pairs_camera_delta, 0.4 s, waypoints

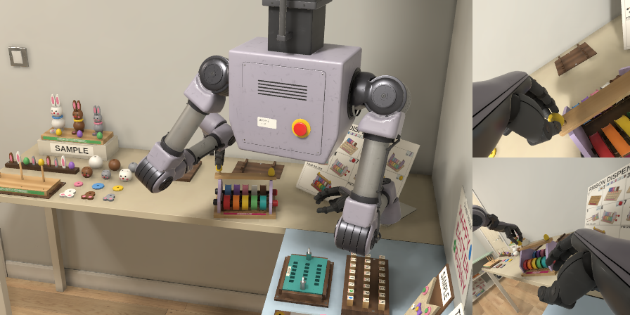R 266 149 1913, -91 33 24, 0 -58 82, 36, tips 15 21 124, 23 73 126, 5 72 125, -11 40 66, -27 38 59. L -60 23 2136, 0 91 41, -5 41 -91, 12, tips 14 -33 124, 22 -60 125, 5 -60 126, -12 -43 56, -28 -40 51. Base. Camera 1849, 0 -92 -40

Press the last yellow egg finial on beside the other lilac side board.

R: position x=-1 y=+0 z=+1 rotation rx=+0.0 ry=+0.0 rz=+0.0 grip=-1 thumb thumb_x=+0 thumb_y=+0 thumb_z=+0 index index_x=+0 index_y=+0 index_z=+0 middle middle_x=+0 middle_y=+0 middle_z=+0 ring ring_x=+0 ring_y=+0 ring_z=+0 little little_x=+0 little_y=+0 little_z=+0 | L: position x=+3 y=+1 z=-1 rotation rx=-0.2 ry=-0.1 rz=-0.2 grip=-12 thumb thumb_x=+5 thumb_y=-31 thumb_z=-14 index index_x=-1 index_y=+17 index_z=-7 middle middle_x=+0 middle_y=+17 middle_z=-8 ring ring_x=+0 ring_y=+1 ring_z=+1 little little_x=+0 little_y=+0 little_z=+0 | base forward=+0 left=+0 turn_left=+0.0
